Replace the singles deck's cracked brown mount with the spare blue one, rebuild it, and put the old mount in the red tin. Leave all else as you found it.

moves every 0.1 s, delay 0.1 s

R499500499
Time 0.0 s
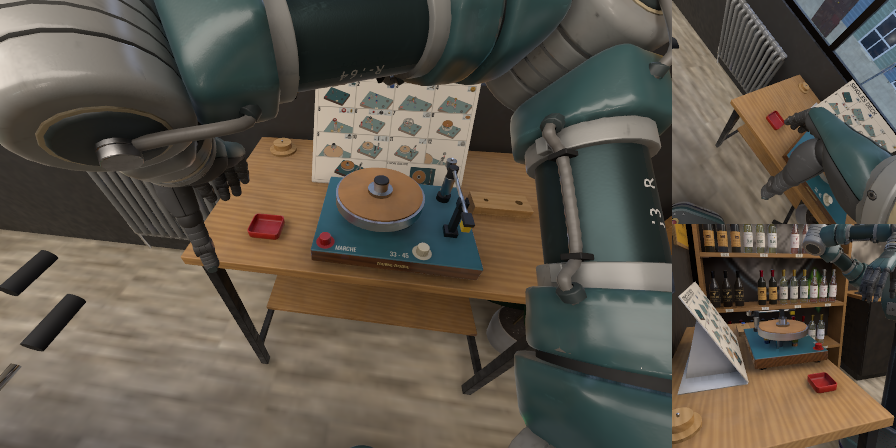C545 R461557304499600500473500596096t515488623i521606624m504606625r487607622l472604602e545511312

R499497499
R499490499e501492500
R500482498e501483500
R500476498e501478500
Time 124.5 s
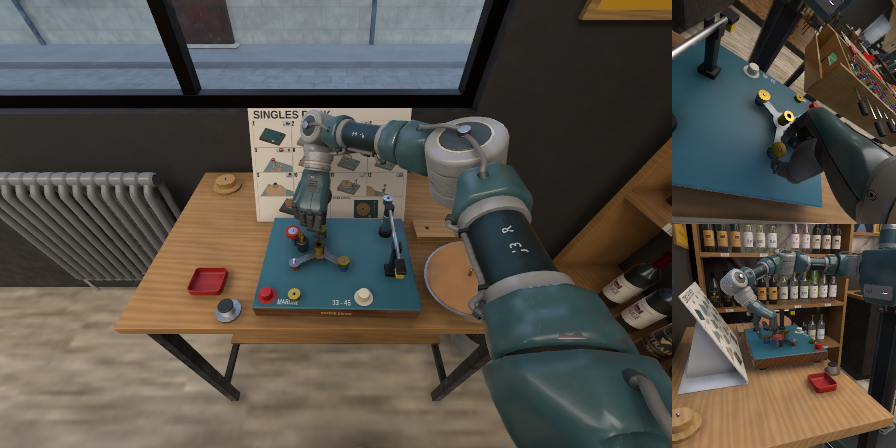C545 R488614358499600499479499402018t515524624i515570625m507544574r490540566l478539559e542550325

hold
Rt500504500
Rt500504500i500496500
Rt500499500i500501500
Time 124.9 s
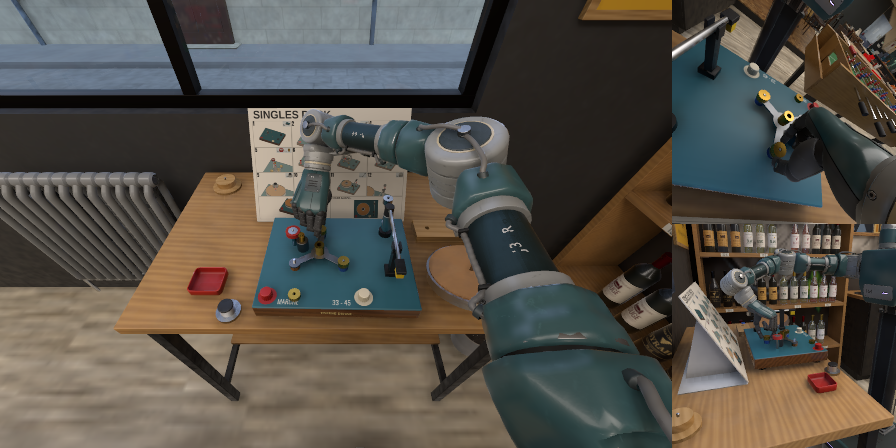C545 R488614358499600499479499402012t515528624i515567625m507544574r490540566l478539559e542550325

Rt501504499i501496499m500500499
Rt501510497i502491497m500500497r500500497l500500497
Rt501513496i502487496l501500497
R499500498500490500500m500500497r500500497
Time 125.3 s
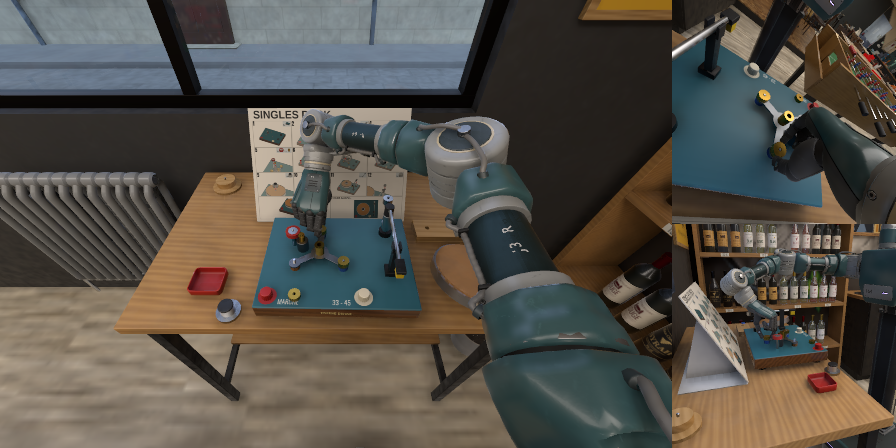C545 R488614358499600499479499402010t515529624i516565625m507544572r490540564l478539558e542550325

R500499498500469500500t501512497m500500497r500500497l501501498
R500499498501452499500i501489497m500500497l501501498
R499499498500446499500m500500497r500500497l500500498
R500498498500445499500m500500497r500500497l500500498
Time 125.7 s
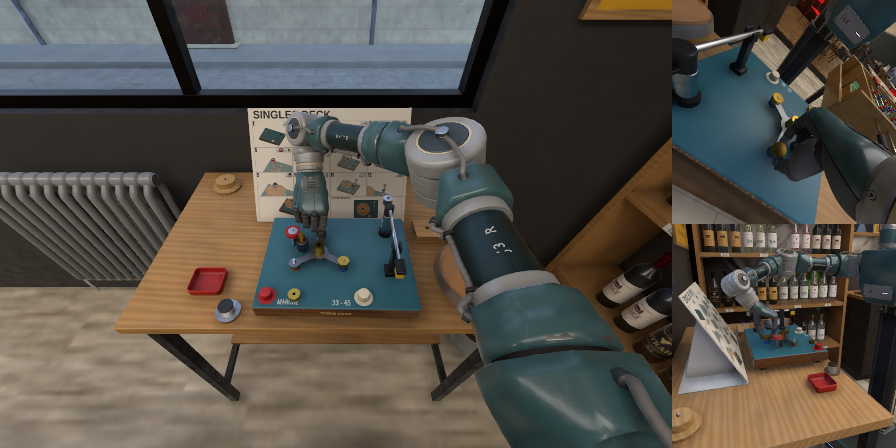C545 R489615358499600500529500404009t515530624i515565624m507544568r491540561l479540555e531549324

R500499498500445500500
R501499498500445500500i502488497m500500497r499501498l500501498e495482498
R501498499500445499500
R500498499500445499500
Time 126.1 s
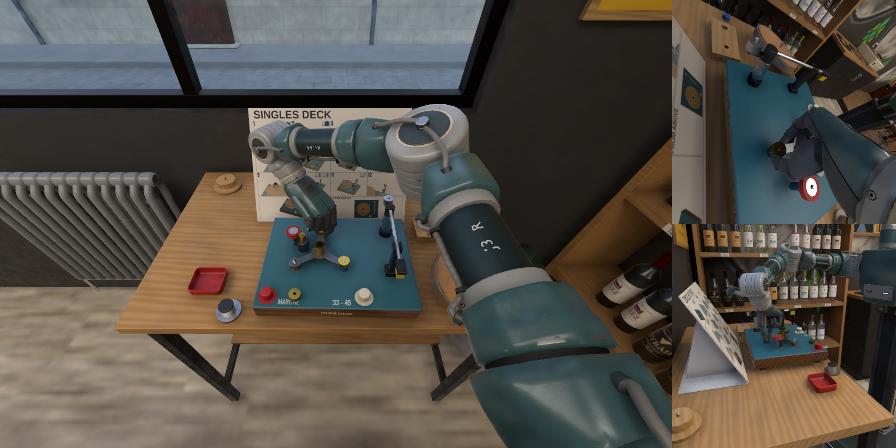C545 R489615358499600500589501455009t516530624i515565625m507544565r490541558l479541552e530542324

R500499499500446500500m500501498r500501498l500501499
R501499500500446500500
R500499500500446500500
R500499500499446500500r500502499
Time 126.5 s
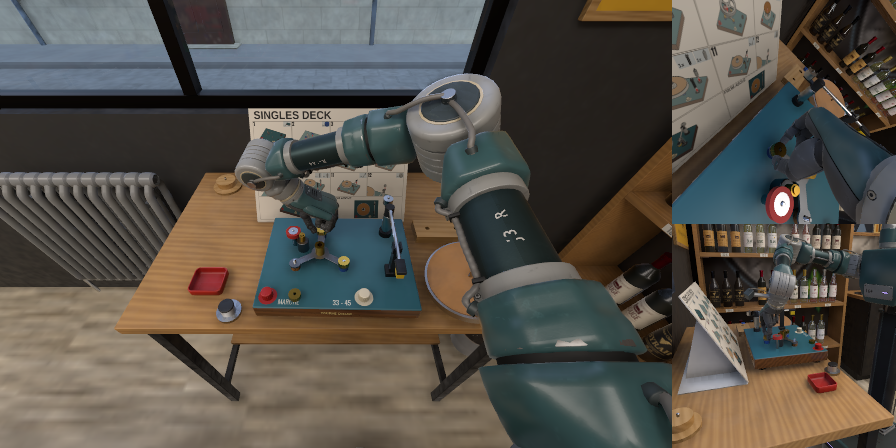C545 R489615358499600500594500534010t515529624i515564625m507545563r490542556l478542551e539535323

R500499500500445500500e536484493
R500499500500445500500
R500499499500446500500
R499500499500446500500e551507490
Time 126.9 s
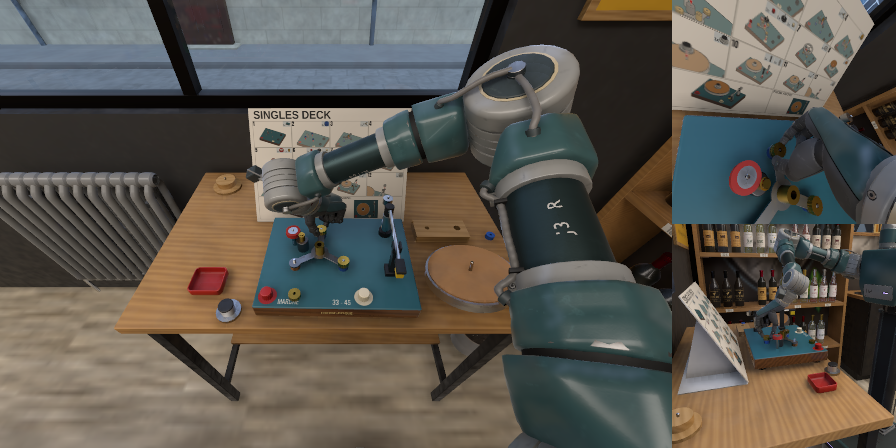C545 R489614358500600499540500592010t515529624i515564625m507545562r490543556l478542551e555530319

R499500499500446501500
R499500499499448501500
R499500499500452501500
R499500499500457501500
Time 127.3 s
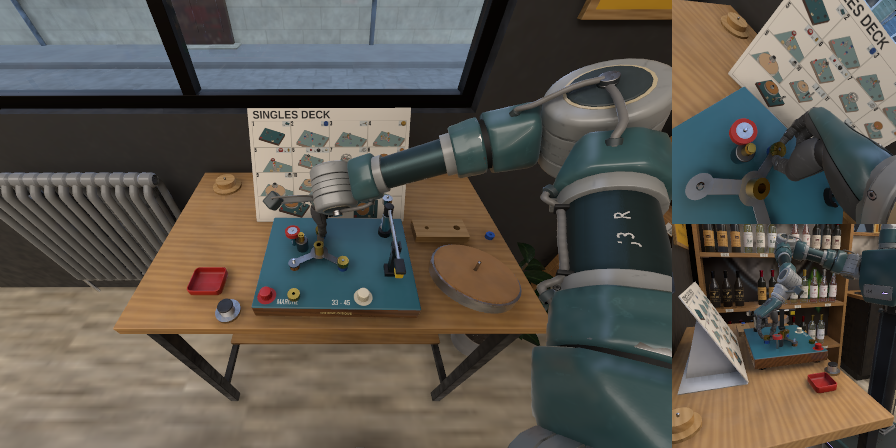C545 R489614358501600500464501593010t516530624i515565625m507545562r490543556l478542551e573533314

R499500499500472501500
hold
hold
R499500499499500500500
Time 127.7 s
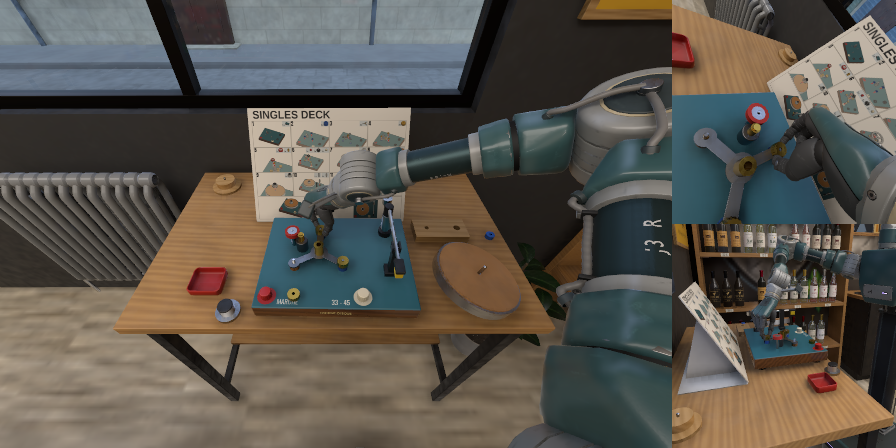C545 R489614358500600500436500577010t516530624i515565625m507545562r490543556l478542551e576533312

Rt499512497
hold
R499500499
R499500499500501500500t500508498i501492498
